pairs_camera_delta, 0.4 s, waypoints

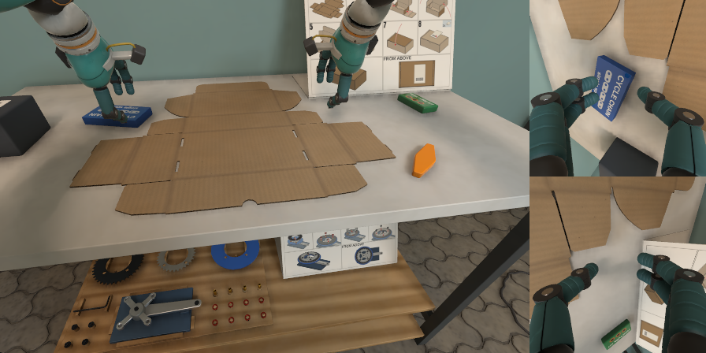R 142 -194 563, -7 33 94, -13 -94 32, 50, tips 0 -34 146, 12 33 147, -12 33 147. L -287 -150 512, -10 34 94, 13 94 -33, 49, tips 0 34 145, 12 -32 146, -12 -32 146. Base. Head -8 39. Camera 1045, 0 -78 -63

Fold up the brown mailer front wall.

R: position x=-1 y=+7 z=+7 rotation rx=+0.2 ry=+0.0 rz=-0.1 grip=+1 thumb thumb_x=+0 thumb_y=+0 thumb_z=+0 index index_x=+0 index_y=+1 index_z=+0 middle middle_x=+0 middle_y=+1 middle_z=+0 | L: position x=+2 y=+10 z=+10 grip=+1 thumb thumb_x=+0 thumb_y=+0 thumb_z=+0 index index_x=+0 index_y=+0 index_z=+0 middle middle_x=+0 middle_y=+0 middle_z=+0
